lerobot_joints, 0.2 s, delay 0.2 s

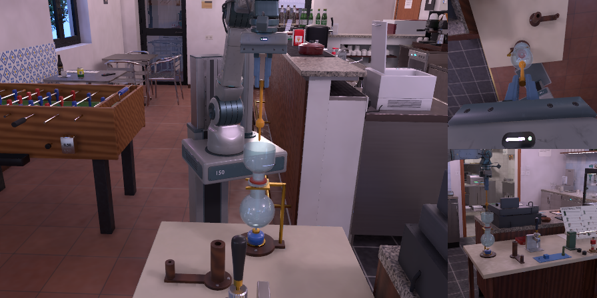R joints 0 15 -16 72 4 93 10, 532 -97 1275, 0 0 -100, -43 -90 0, 12. Torso joints 534. Base. Camera 1400 -547 1449, -87 35 -34, 37 93 1
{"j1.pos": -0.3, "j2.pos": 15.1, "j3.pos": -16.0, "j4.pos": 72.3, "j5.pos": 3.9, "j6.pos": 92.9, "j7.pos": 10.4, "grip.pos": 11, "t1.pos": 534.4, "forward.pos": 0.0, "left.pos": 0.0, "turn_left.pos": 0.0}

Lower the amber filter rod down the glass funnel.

{"j1.pos": -0.6, "j2.pos": 14.8, "j3.pos": -15.8, "j4.pos": 77.4, "j5.pos": 3.8, "j6.pos": 88.0, "j7.pos": 10.6, "grip.pos": 0, "t1.pos": 534.4, "forward.pos": -0.2, "left.pos": 0.0, "turn_left.pos": 0.0}
